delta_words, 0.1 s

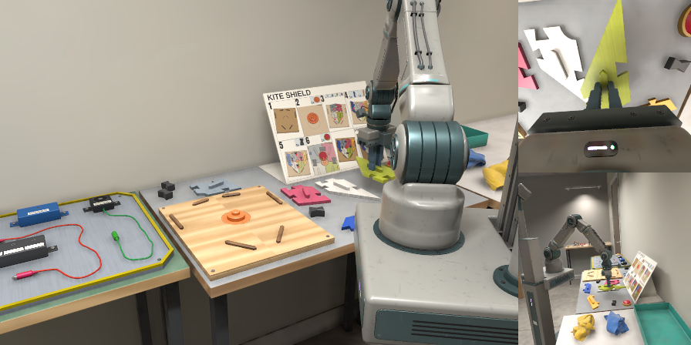R 344 496 1300, 1 100 1, 87 -1 48, 12. Base. Camera 569, -1 37 93, 100 1 0

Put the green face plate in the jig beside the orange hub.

R left 44 up 2 near 35 ccw 22 close 12 B500500500
